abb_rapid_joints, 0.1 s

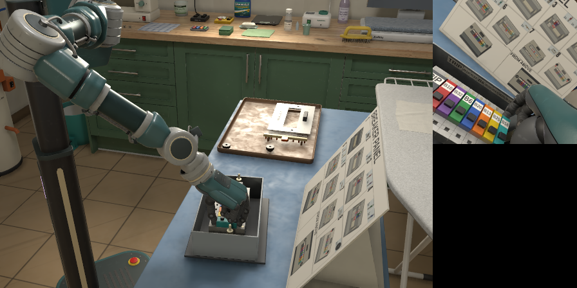R joints 75 129 -117 108 -117 15 -144, 180 -596 78, 2 4 -100, 81 -59 0, 27, tips 14 15 124, 15 69 125, 6 45 63, -10 43 56, -22 42 51. Torso joints 795. Base. Camera -199 -1265 695, 40 78 -48, 88 -47 -1
MoveAbsJ [75.4,128.7,-117.4,107.6,-117.4,15.4,-143.8], vmax, fine, tool0;
g_MoveTo 27.2;
Set_thumb [14.5,14.7,124.4];
Set_index [14.6,69.1,124.5];
Set_middle [6.4,44.9,62.6];
Set_ring [-9.9,43.0,55.6];
Set_little [-21.7,41.6,51.0];
Set_torso [795.3];
Set_base [0.0,0.0,0.0];

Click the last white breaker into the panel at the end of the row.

MoveAbsJ [76.8,128.0,-119.5,106.6,-118.5,15.0,-143.5], vmax, fine, tool0;
g_MoveTo 13.1;
Set_thumb [15.0,16.5,124.3];
Set_index [15.1,67.4,124.5];
Set_middle [6.4,44.9,62.5];
Set_ring [-10.0,43.2,55.2];
Set_little [-21.3,41.6,51.1];
Set_torso [793.7];
Set_base [0.1,0.0,0.0];
